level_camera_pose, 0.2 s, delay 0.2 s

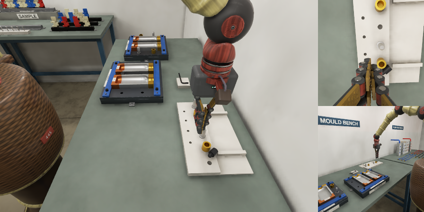R 119 363 325, -1 100 0, 100 1 3, 0. Camera 481, 0 67 74, 100 1 0
R530591331499600500600501503000

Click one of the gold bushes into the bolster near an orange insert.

R534595329499600500597501526037
